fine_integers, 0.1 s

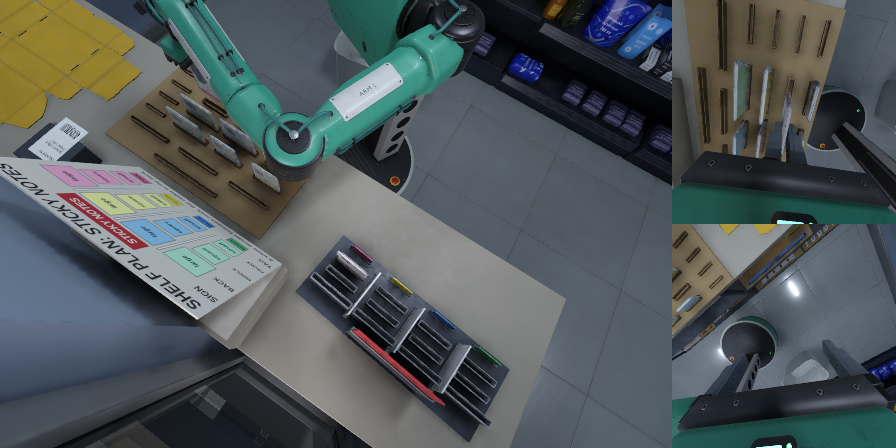R 378 -441 339, 0 1 -100, 0 -100 -1, 110. L 527 -49 159, 0 0 -100, -90 -43 0, 7. Base. Camera 592 594 795, -23 -24 -94, -86 51 8
37751,-44132,33873,-31352,-16,31,11000,52701,-4890,15865,26526,-16803,60,677,0,0,0

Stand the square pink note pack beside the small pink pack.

37763,-44109,33918,-31359,-16,27,11000,52373,-1610,18278,26517,-16783,-21,0,-7,-6,-1
